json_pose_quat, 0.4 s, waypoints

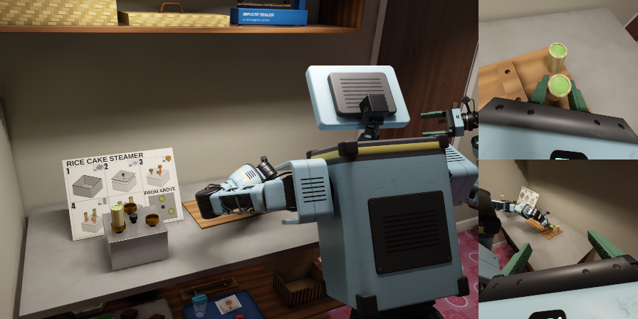R 278 -347 1236, 59 77 -25, 80 -50 34, 110. L 602 139 872, 67 -31 -67, -42 -91 -1, 36. Base. Camera -856 716 1642, 88 -27 -38, -28 -96 4
{"right": {"position": [0.278, -0.347, 1.236], "rotation": [0.167, -0.634, -0.472, -0.589], "gripper": 0.110}, "left": {"position": [0.602, 0.139, 0.872], "rotation": [0.085, 0.892, -0.199, 0.397], "gripper": 0.036}, "base": [0.000, 0.000, 0.000]}

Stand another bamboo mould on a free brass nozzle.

{"left": {"position": [0.595, 0.200, 0.933], "rotation": [0.047, 0.907, -0.115, 0.403], "gripper": 0.000}}
